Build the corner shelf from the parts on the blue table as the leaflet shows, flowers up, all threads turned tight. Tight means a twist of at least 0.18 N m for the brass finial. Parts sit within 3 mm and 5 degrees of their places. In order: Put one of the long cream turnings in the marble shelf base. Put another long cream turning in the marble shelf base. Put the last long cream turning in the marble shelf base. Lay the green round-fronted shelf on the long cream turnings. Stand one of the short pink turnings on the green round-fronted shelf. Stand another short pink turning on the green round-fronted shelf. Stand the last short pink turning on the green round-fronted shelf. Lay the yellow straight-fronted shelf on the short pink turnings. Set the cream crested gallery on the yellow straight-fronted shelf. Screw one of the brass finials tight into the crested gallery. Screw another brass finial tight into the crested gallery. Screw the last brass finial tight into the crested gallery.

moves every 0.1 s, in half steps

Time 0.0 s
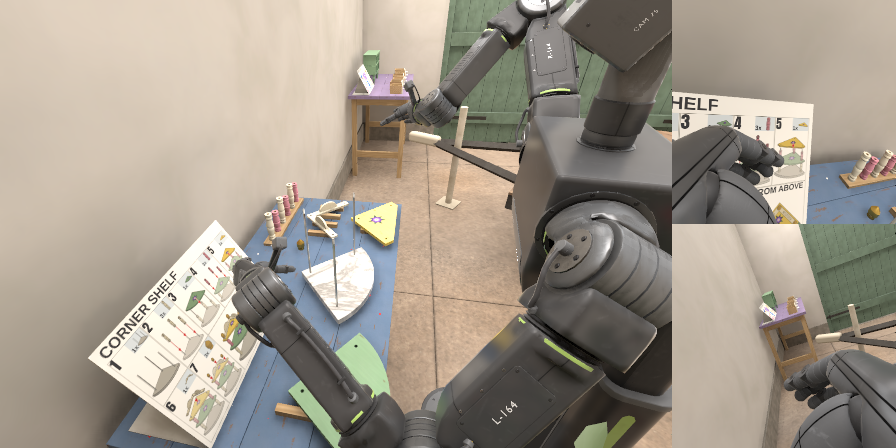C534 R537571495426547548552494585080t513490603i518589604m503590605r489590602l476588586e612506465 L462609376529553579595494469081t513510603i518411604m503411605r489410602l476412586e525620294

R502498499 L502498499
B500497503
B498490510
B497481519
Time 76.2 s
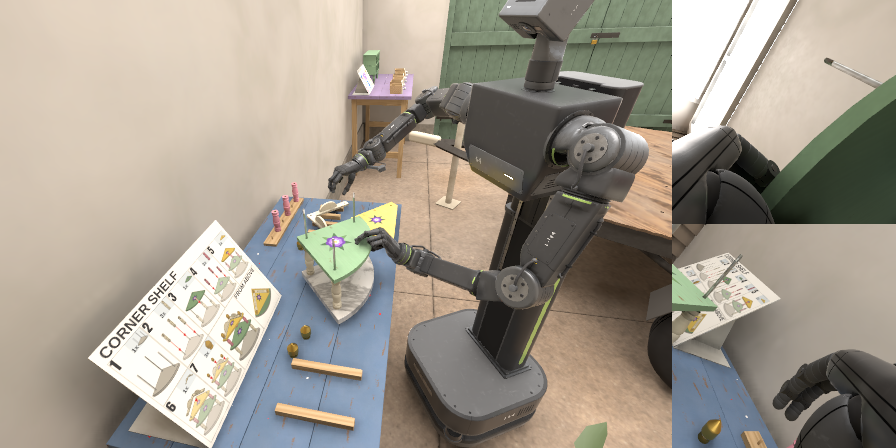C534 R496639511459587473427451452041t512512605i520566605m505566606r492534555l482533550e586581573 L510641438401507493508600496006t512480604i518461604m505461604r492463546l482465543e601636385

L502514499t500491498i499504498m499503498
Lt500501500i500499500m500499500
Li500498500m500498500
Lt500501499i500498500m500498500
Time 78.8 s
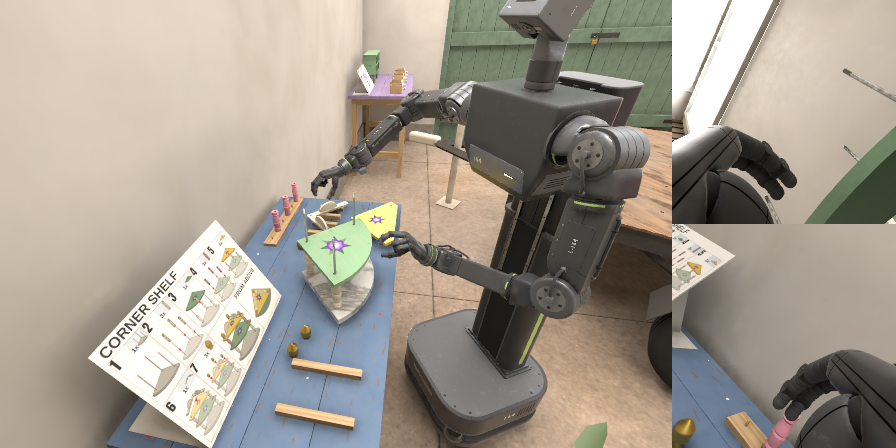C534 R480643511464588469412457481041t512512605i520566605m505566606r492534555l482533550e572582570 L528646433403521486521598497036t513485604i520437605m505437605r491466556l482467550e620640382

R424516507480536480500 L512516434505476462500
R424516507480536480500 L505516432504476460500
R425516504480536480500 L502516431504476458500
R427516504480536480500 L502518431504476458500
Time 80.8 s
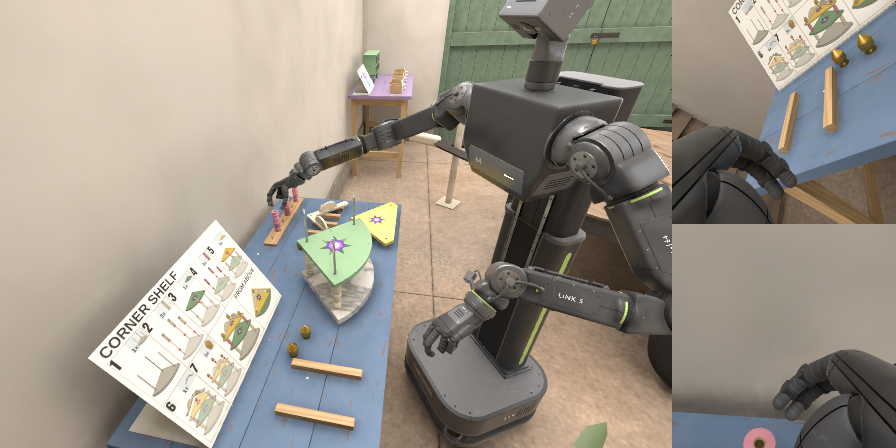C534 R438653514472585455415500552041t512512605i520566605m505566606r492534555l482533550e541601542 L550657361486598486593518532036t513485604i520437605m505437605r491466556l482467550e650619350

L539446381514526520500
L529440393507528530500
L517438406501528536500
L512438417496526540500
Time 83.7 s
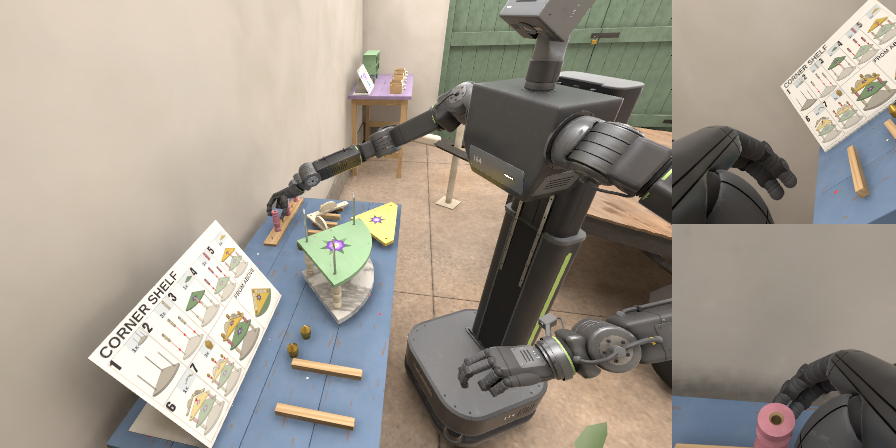C534 R436663512472585455415500552041t512512605i520566605m505566606r492534555l482533550e539605535 L555639331450586497586550505036t513485604i520437605m505437605r491466556l482467550e667586336

hold
Rt500503500i500498500m500497500
Rt500505500i500495500m500495500
Rm500494500
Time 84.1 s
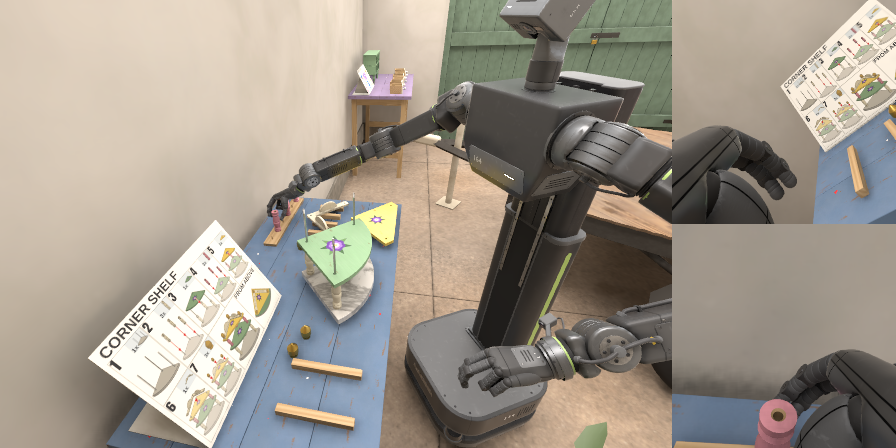C534 R436664512472585455415500552037t512514605i520564605m505564606r492534555l482533550e539606535 L555639331450586497586550505036t513485604i520437605m505437605r491466556l482467550e667586336

Rt500505500i500496500m500494500
Rt500504500i500496500m500494500
Rt500504500i500496501m500494500
Rt500504500i500496501m500494500
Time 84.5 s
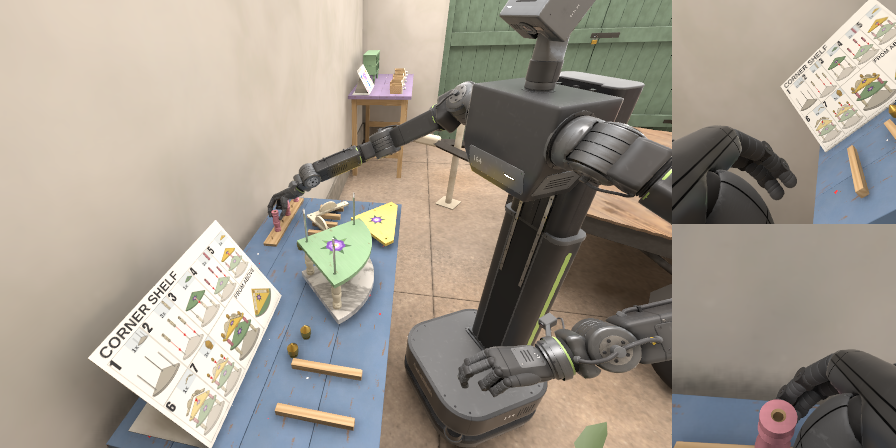C534 R436664512472585455415500552026t512519605i520559605m505557606r492534555l482533550e539606535 L555639331450586497586550505036t513485604i520437605m505437605r491466556l482467550e667586336

Rt500505500i500495500m500494500
Rt500505500i500493500m500499500
Rt500500499i500493499
Rt500502500i500498500m500497499
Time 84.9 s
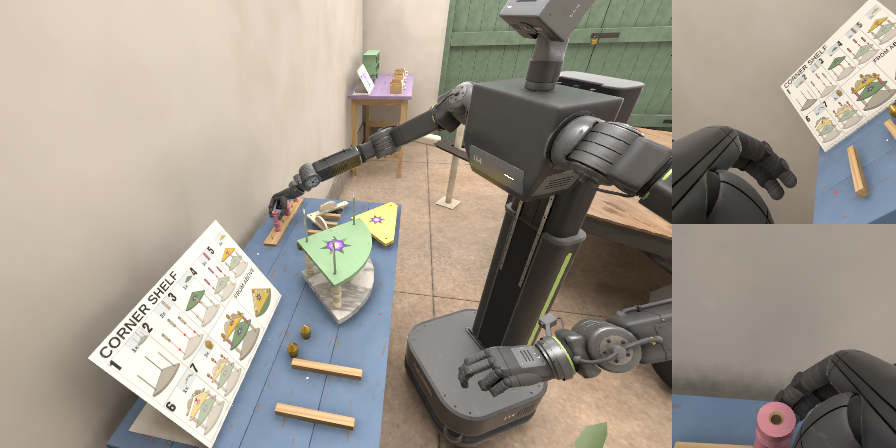C534 R436664512472585455415500552021t512521605i520554606m505555606r492534555l482533550e539606535 L555639331450586497586550505036t513485604i520437605m505437605r491466556l482467550e667586336

Rt501507498i500498499m500494498
Rt501510498r500500497l501500498
Ri499498499
Ri499497499
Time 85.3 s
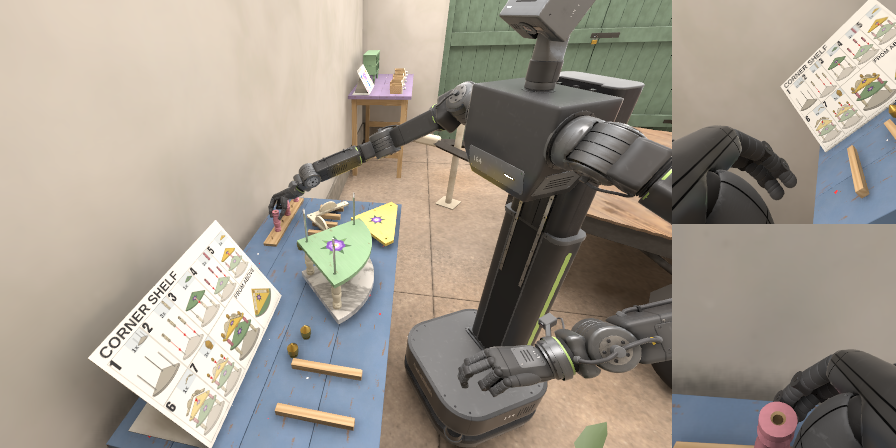C534 R436664512472585455415500552019t513522605i520553605m505554606r492534553l482533548e539606535 L555639331450586497586550505036t513485604i520437605m505437605r491466556l482467550e667586336

Rr500500498l500500498
Rr500500498
Rt500509498m500494498r500500498l500500498
Rr500500498l500501498
R500488500
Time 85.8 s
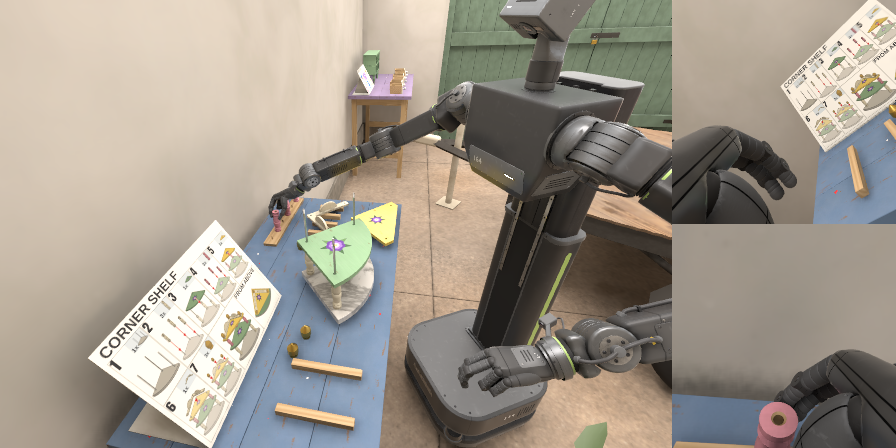C534 R436664512472585455415500552019t513522605i520553605m506553606r492534550l482534545e539606535 L555639331450586497586550505036t513485604i520437605m505437605r491466556l482467550e667586336

R500470500r500501498
R508444497500498500500
R518418491500494500500e511466547
R537404478500486500500e521456563
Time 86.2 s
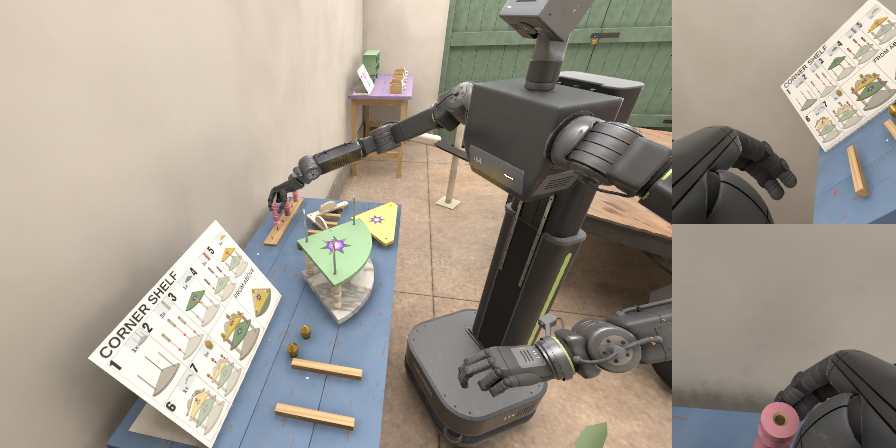C534 R438654511473585455414500551019t513522604i520553605m506553606r492535549l482534545e540603539 L555639331450586497586550505036t513485604i520437605m505437605r491466556l482467550e667586336

R560404461500474500500
R582410446499464498500
R593414440497460499500
R598416436497458499500
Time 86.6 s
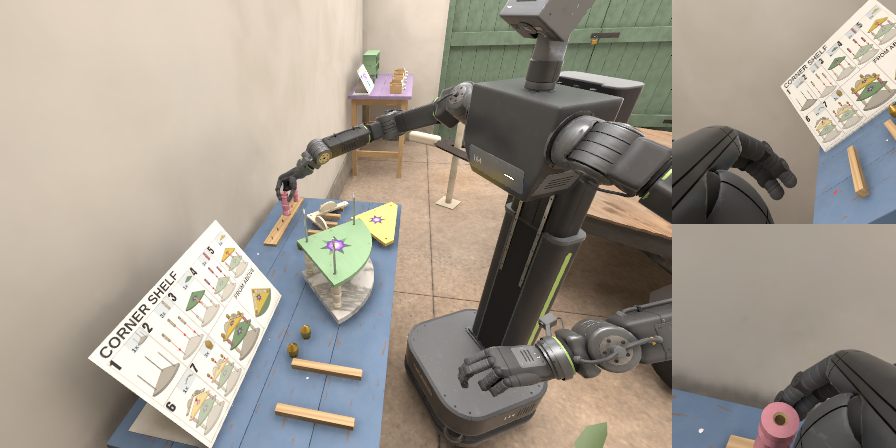C534 R448640503480585452407499537019t513522604i520553605m506553606r492535549l482534545e546595551 L555639331450586497586550505036t513485604i520437605m505437605r491466556l482467550e667586336

R598418436497456499500
R597418434499456498500
R597418434499456498500
R597416434499456498500
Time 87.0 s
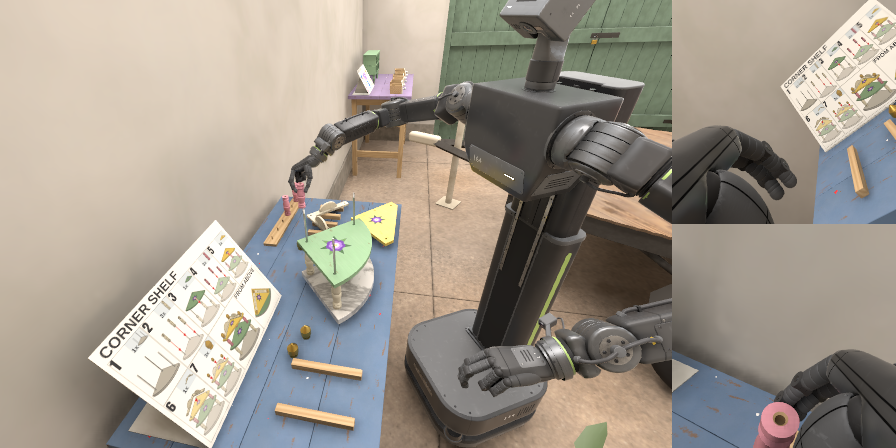C534 R465627492492585448401499513019t513522604i520553605m506553606r492535549l482534545e551586559 L555639331450586497586550505036t513485604i520437605m505437605r491466556l482467550e667586336

R598416436499456498500
R598416436497456499500
R598418436497456497500
R597418434499456496500
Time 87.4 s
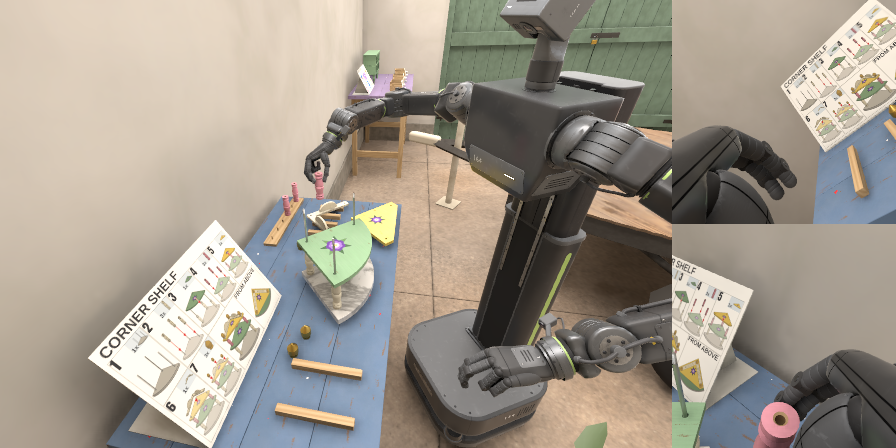C534 R483611480507585448401500486019t513522604i520553605m506553606r492535549l482534545e554578563 L555639331450586497586550505036t513485604i520437605m505437605r491466556l482467550e667586336

R597416434499456498500
R595418435499458498500
R590420439497460499500
R581432447497464499500
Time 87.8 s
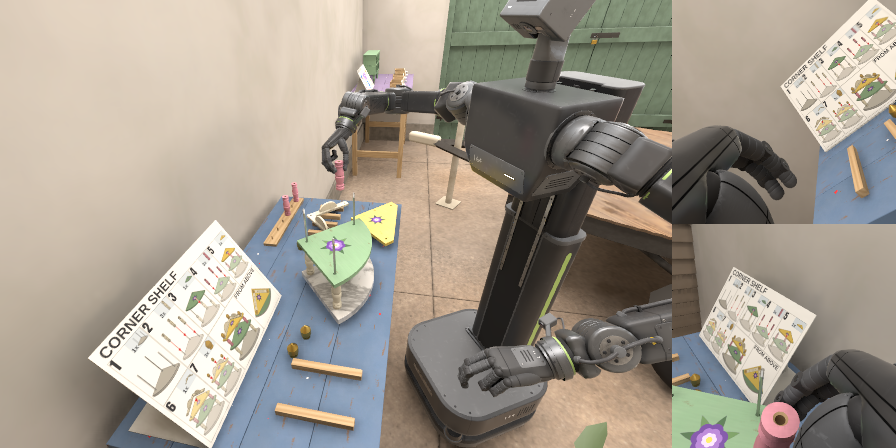C534 R499598469519585451407500463019t513522604i520553605m506553606r492535549l482534545e552576562 L555639331450586497586550505036t513485604i520437605m505437605r491466556l482467550e667586336

R561446458497470499500
R542464474499480498500
R522480485
hold
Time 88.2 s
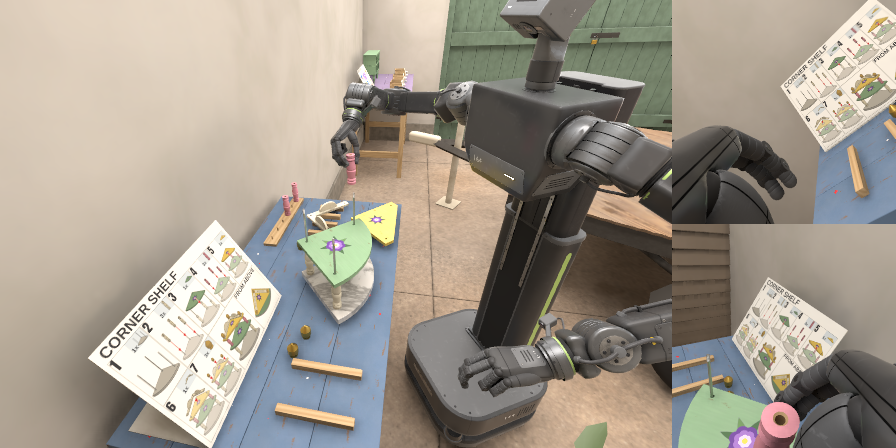C534 R506592465525585454412501453019t513522604i520553605m506553606r492535549l482534545e550577560 L555639331450586497586550505036t513485604i520437605m505437605r491466556l482467550e667586336

hold
R503498501
hold
R503500503
R506510504503500503500
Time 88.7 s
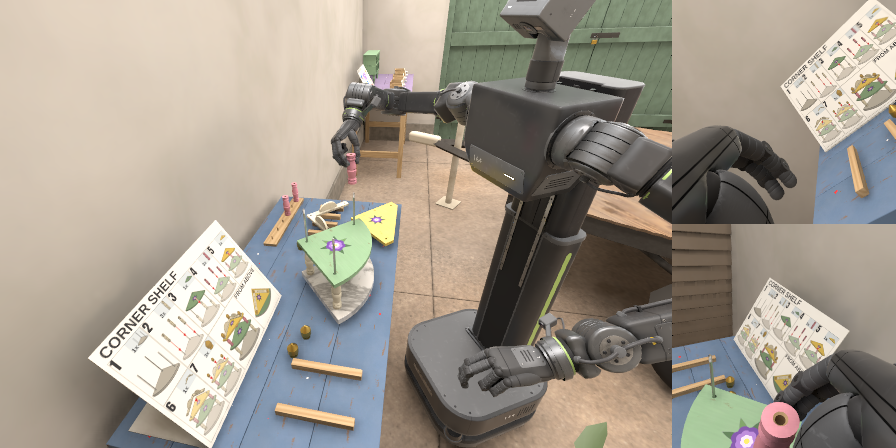C534 R506592465525585453412501453019t513522604i520553605m506553606r492535549l482534545e550577560 L555639331450586497586550505036t513485604i520437605m505437605r491466556l482467550e667586336

R511522507508500505500
R511532507511500507500
R510534505
R506532504505500502500
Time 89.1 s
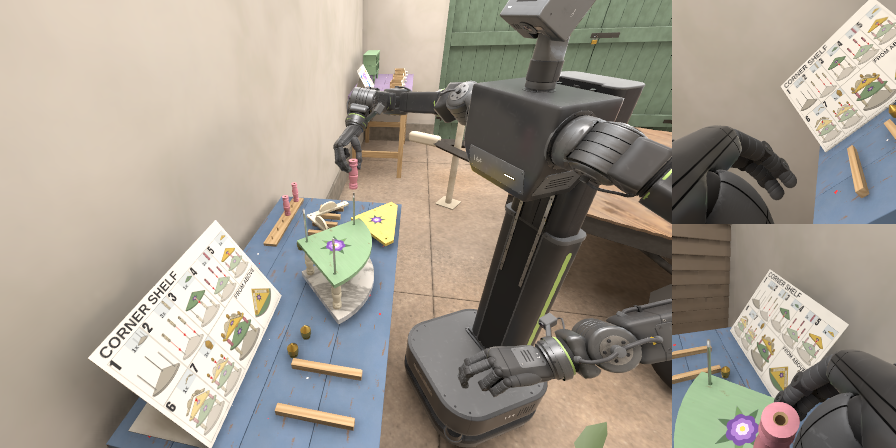C534 R508597465523588458412500453019t513522604i520553605m506553606r492535549l482534545e551577561 L556639331450586497586550505036t513485604i520437605m505437605r491466556l482467550e667586336

R503530503
R503528501
R503524501
R503516501
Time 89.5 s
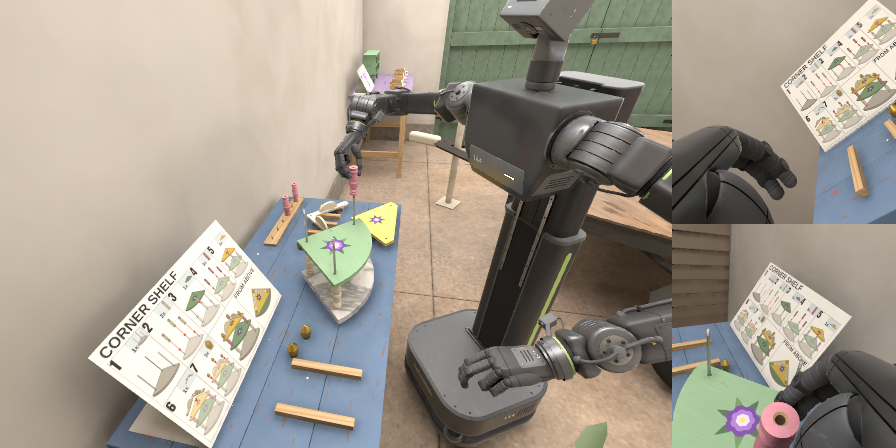C534 R508602466523588458412501453019t513522604i520553605m506553606r492535549l482534545e552577562 L555639331450586497586550505036t513485604i520437605m505437605r491466556l482467550e667586336

R503508501
hold
hold
hold
R503516501
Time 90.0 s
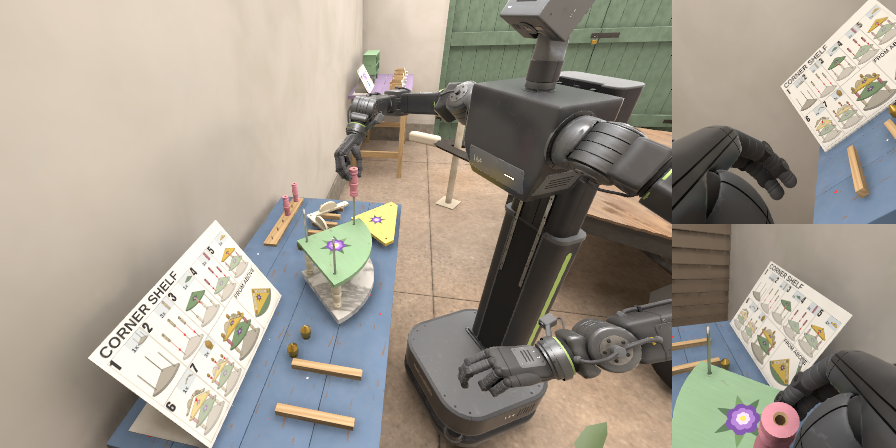C534 R508603466523588458412500453019t513522604i520553605m506553606r492535549l482534545e552577562 L555639331450586497586550505036t513485604i520437605m505437605r491466556l482467550e667586336

R503538501
R501570502
R501592502
R501602502
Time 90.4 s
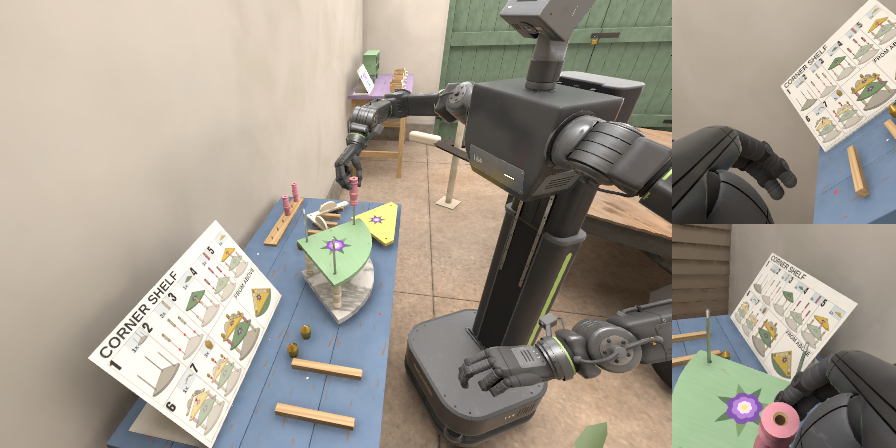C534 R508613466523588458412501453019t513522604i520553605m506553606r492535549l482534545e553580562 L555639331450586497586550505036t513485604i520437605m505437605r491466556l482467550e667586336

R503598501e505524496
R503578501
R503554501t500507499m499496499r500501499l500500499
R503530501t500502500i500499500m500499500r500501500l500500499
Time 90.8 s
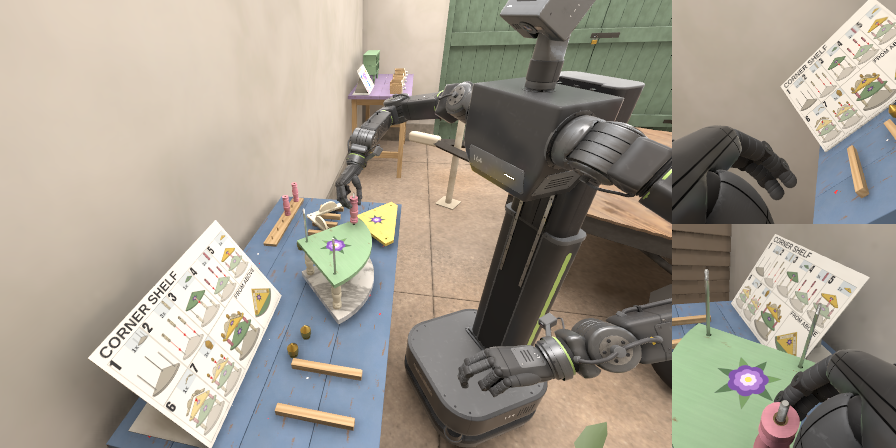C534 R508627465523588458412501453019t513522605i520553605m505554606r492535549l482534544e554583561 L555639331450586497586550505036t513485604i520437605m505437605r491466556l482467550e667586336

Rt500499500i500501500m500501500r500499500l500500501
Rt500499500i500502500r500499500l500500501
Rt500498500i500502500m500502500
Rt500498500i500503500m500503500
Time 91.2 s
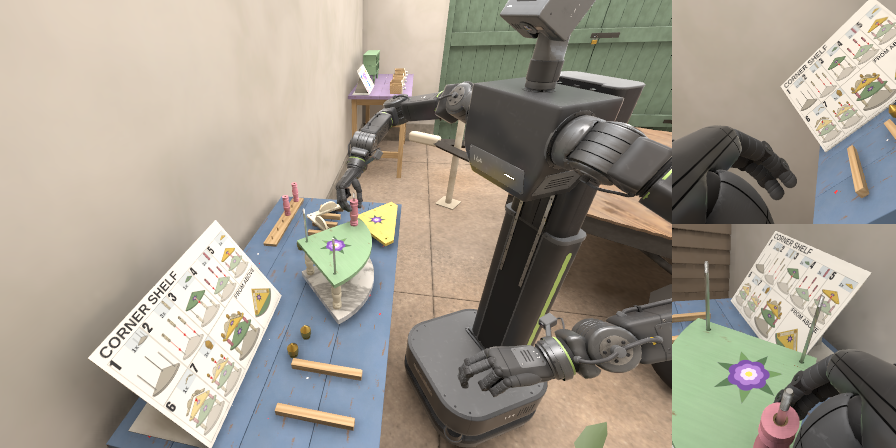C534 R508629466522588458412500453022t513520605i520555605m505555606r492534549l482534545e554584561 L555639331450586497586550505036t513485604i520437605m505437605r491466556l482467550e667586336

Rt500495500i500507500m500507500r500500501l500500501
Rt500491500i500511500m500511499l501499502
Rt500493500r500501504l501499503
Rt500496500r500500504
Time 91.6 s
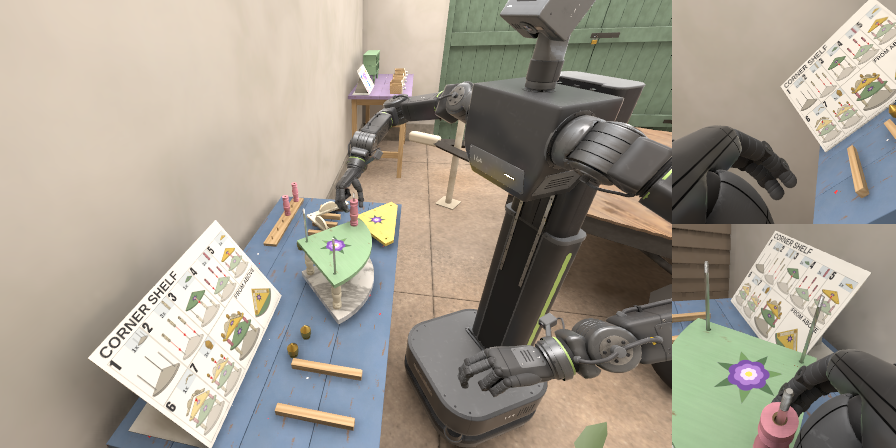C534 R508629465522588458412500453040t512513605i520565606m505565606r492534550l482533547e554584561 L555639331450586497586550505036t513485604i520437605m505437605r491466556l482467550e667586336

Rl500499502
hold
Rr500500502l500500502
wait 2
R497482510r500499501
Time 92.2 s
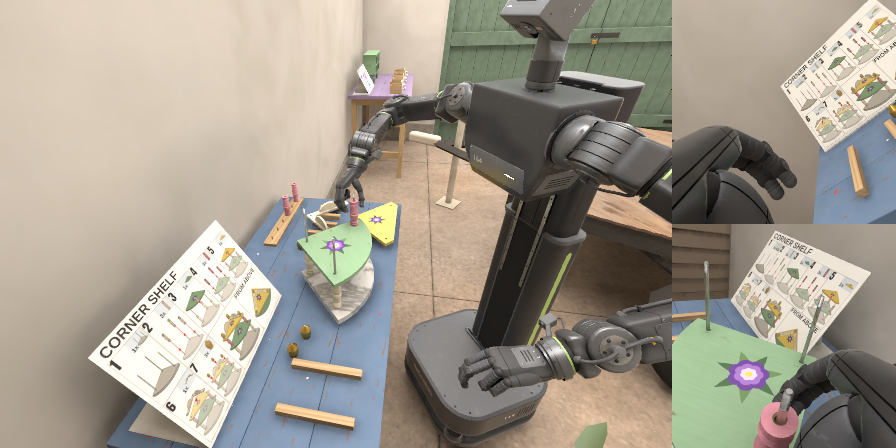C534 R508629465522588458412500453042t512511605i520566606m505567605r492534555l482533550e554584561 L555639331450586497586550505036t513485604i520437605m505437605r491466556l482467550e667586336

R492464518
R480442537500504500500
R466434557498510501500
R447462577498522501500
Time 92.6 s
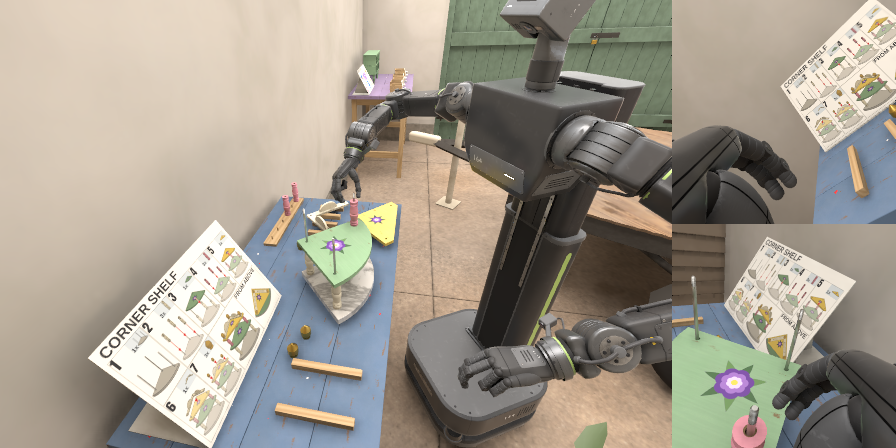C534 R504621471522588458411500455042t512511605i520566606m505567605r492533555l482533550e556578564 L555639331450586497586550505036t513485604i520437605m505437605r491466556l482467550e667586336

R433500591498534501500
R425530596498542501500
R422546599498546501500
R422550599498548501500
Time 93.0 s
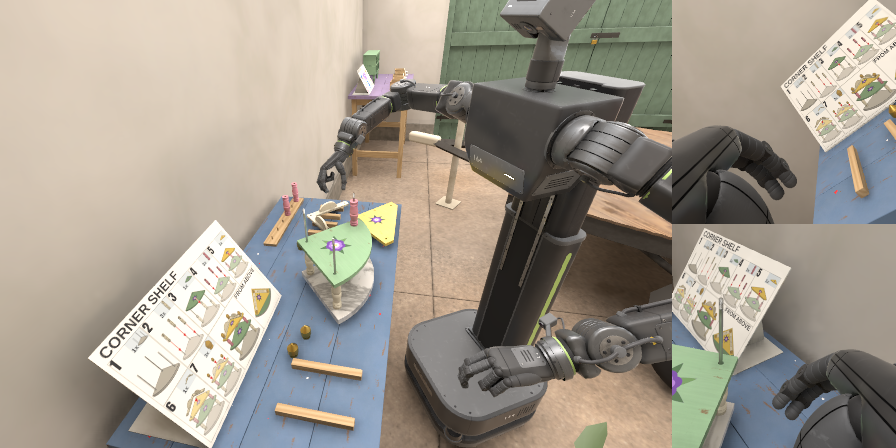C534 R492623486512587453403500476042t512511605i520567606m505567605r492533555l482533550e560572567 L555639331450586497586550505036t513485604i520437605m505437605r491466556l482467550e667586336

R422552599499550503500
R423552599499550503500
R423552599499550503500
R422552599498550501500
